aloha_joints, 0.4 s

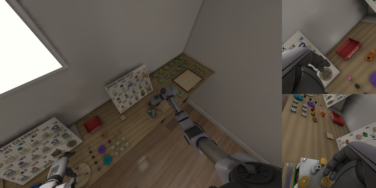R joints 18 18 78 52 -85 -74, 501 -311 106, 1 -1 -100, 34 94 -1, 20, tips 15 30 124, 22 65 126, 5 65 125, -12 42 56, -28 40 52. L joints -19 19 133 11 -76 13, 369 319 220, 0 0 -100, -100 0 0, 96, tips 15 12 123, 26 -105 124, 5 -106 125, -16 -106 122, -40 -102 103. Torso joints 711. Base. Head -28 58. Camera 221 -32 910, 47 -25 -85, -47 -88 0
[-0.332, 0.334, 2.327, 0.189, -1.327, 0.234, 1.00, 0.015, 0.012, 0.123, 0.026, -0.105, 0.124, 0.005, -0.106, 0.125, -0.016, -0.106, 0.122, -0.040, -0.102, 0.103, 0.313, 0.318, 1.360, 0.912, -1.491, -1.286, 0.21, 0.015, 0.030, 0.124, 0.022, 0.065, 0.126, 0.005, 0.065, 0.125, -0.012, 0.042, 0.056, -0.028, 0.040, 0.052, 0.711, 0.000, 0.000, 0.000, -0.488, 1.013]

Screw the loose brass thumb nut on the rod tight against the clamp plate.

[-0.331, 0.335, 2.327, 0.191, -1.328, 0.234, 1.00, 0.015, 0.012, 0.123, 0.026, -0.105, 0.124, 0.005, -0.106, 0.125, -0.016, -0.106, 0.122, -0.040, -0.102, 0.103, 0.485, 0.283, 1.104, 0.892, -1.704, -1.697, 0.22, 0.015, 0.029, 0.124, 0.022, 0.065, 0.126, 0.005, 0.064, 0.125, -0.012, 0.040, 0.064, -0.027, 0.037, 0.059, 0.711, 0.000, 0.000, 0.000, -0.487, 1.013]
